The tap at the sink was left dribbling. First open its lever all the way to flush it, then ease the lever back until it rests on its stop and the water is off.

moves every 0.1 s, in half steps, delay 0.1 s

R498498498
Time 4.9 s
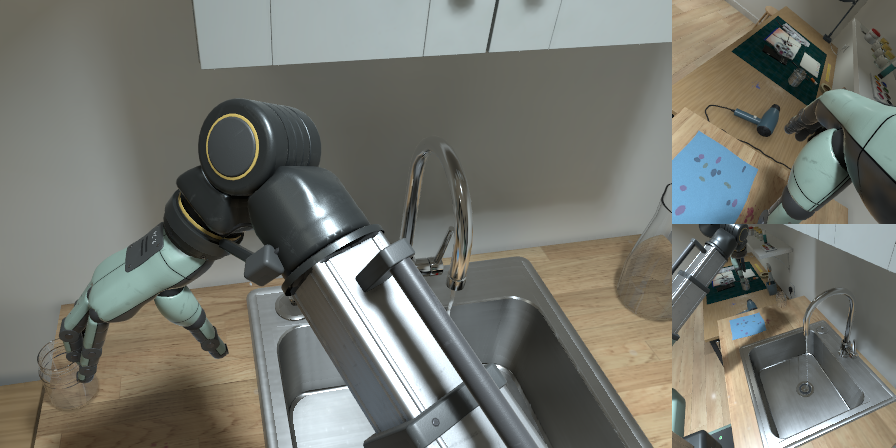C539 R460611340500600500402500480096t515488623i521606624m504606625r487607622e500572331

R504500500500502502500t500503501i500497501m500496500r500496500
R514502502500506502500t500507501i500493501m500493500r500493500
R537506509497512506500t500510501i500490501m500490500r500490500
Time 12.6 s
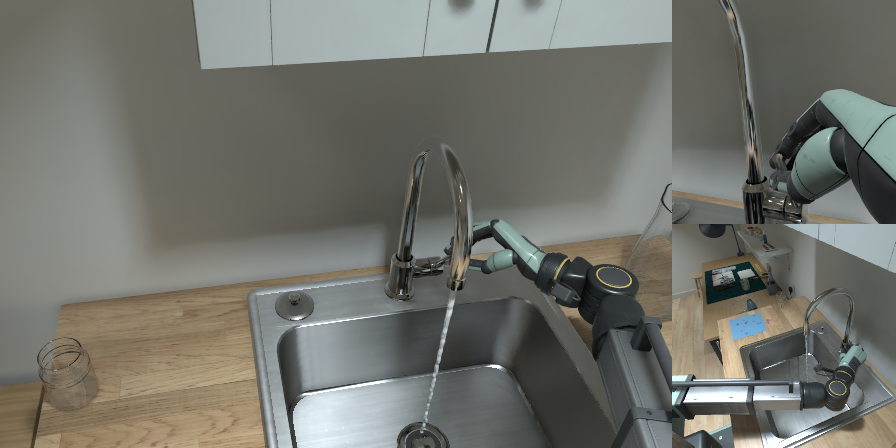C539 R553662431418552522484441579003t515539623i522555626m503558626r488550622e597652375

R502510486512500503500
hold
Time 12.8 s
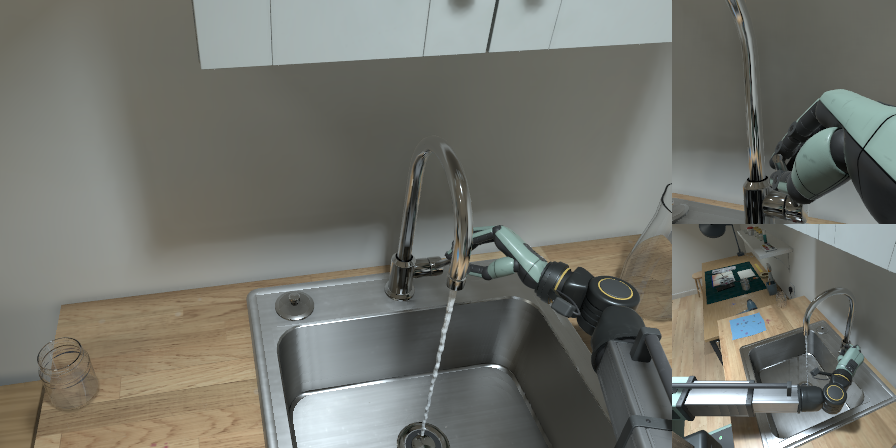C539 R553663430417550525485437576003t515539623i522556626m503559626r488550622e597654374

hold
Rt502515494i497484493m502486494
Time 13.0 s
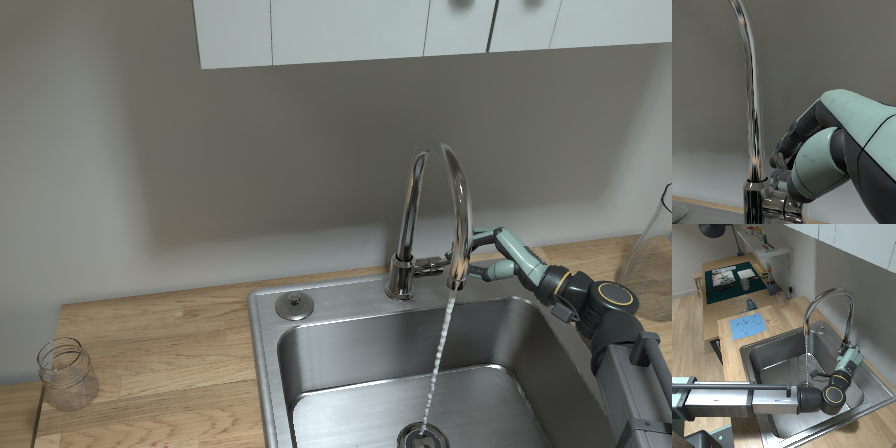C539 R553663430417549526486436575003t516540623i522556626m503560626r488550622e597655374

R501504492500498498500
hold
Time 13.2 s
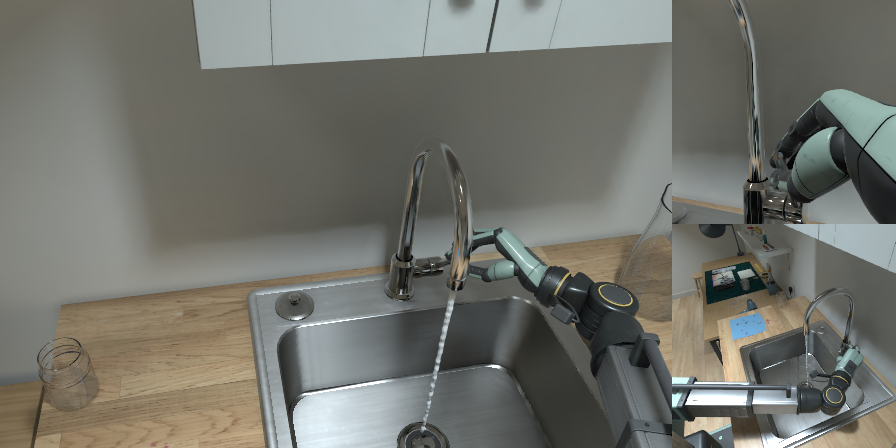C539 R553663430417549526486436575003t515540623i521557626m504560626r488550622e597655374

Ri500483493m501487495
hold
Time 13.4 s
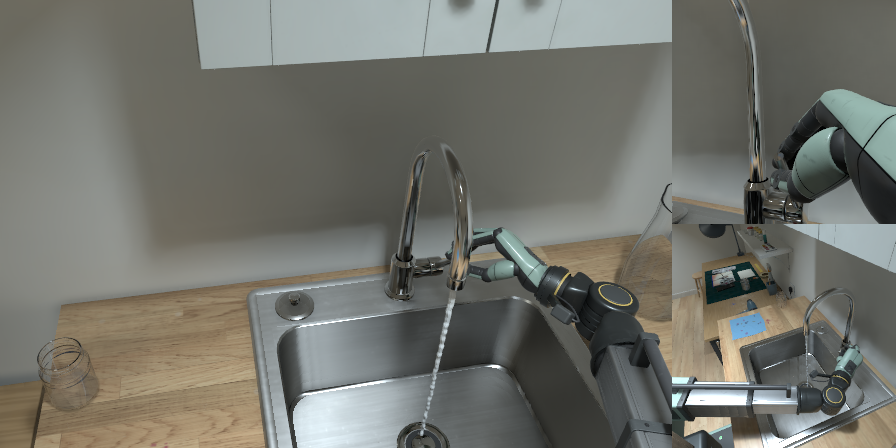C539 R553663430417549526485435575004t515540623i520557626m504560626r488550622e597654374

R501502494496500500500
R498498498492500499500m500486494
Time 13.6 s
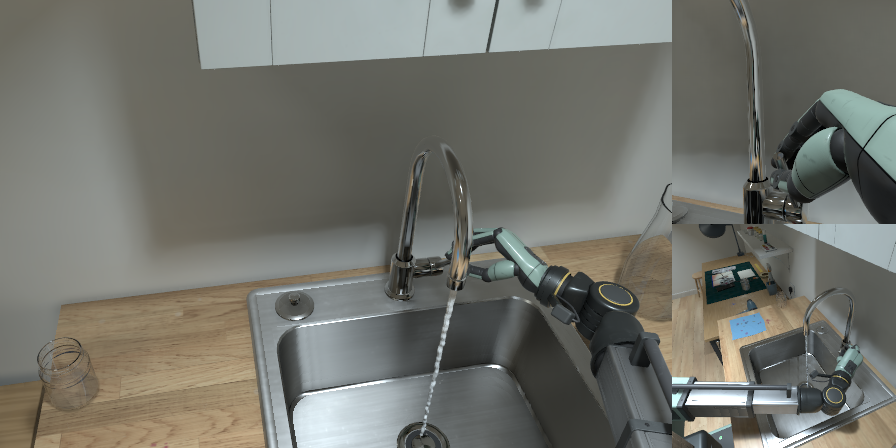C539 R553663430417549526485435575004t516540623i522557626m504560626r488550622e597654374

R498492504484500496500
R497486512478500495500
